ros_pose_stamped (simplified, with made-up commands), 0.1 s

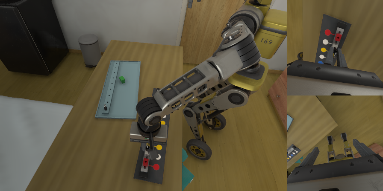R 341 -16 300, 0 0 -100, 0 -100 0, 110. L 118 746 70, 0 0 -100, 87 49 0, 12. Base. Camera -30 984 641, 39 -56 -73, -81 -59 1
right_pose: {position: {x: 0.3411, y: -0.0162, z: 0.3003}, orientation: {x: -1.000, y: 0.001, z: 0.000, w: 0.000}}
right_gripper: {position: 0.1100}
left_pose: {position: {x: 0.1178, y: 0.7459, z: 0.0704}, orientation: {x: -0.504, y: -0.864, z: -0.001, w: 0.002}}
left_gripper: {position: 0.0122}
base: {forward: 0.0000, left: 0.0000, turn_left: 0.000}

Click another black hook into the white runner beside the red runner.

left_pose: {position: {x: 0.1190, y: 0.7429, z: 0.0655}, orientation: {x: -0.504, y: -0.864, z: -0.001, w: 0.002}}
left_gripper: {position: 0.0000}
